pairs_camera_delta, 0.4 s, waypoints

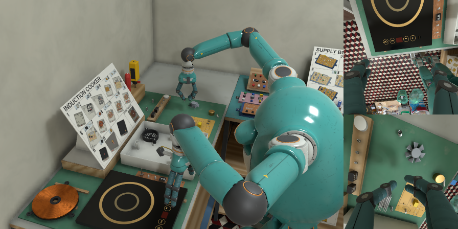R 77 -90 1722, -1 83 56, 100 -3 7, 16, tips 0 -17 145, 12 16 147, -12 16 147. L 31 227 1067, 0 83 56, 48 -49 73, 126, tips 0 75 145, 12 -74 147, -12 -74 147. Base. Camera 976, 1 -83 -55

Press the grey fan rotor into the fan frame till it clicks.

R: position x=+39 y=-7 z=+57 rotation rx=-0.6 ry=+6.9 rz=+4.9 grip=+1 thumb thumb_x=+0 thumb_y=+0 thumb_z=+0 index index_x=+0 index_y=+0 index_z=+0 middle middle_x=+0 middle_y=+0 middle_z=+0 | L: position x=+0 y=+0 z=+0 rotation rx=-0.1 ry=+0.0 rz=+0.0 | base forward=+0 left=+0 turn_left=+0.0
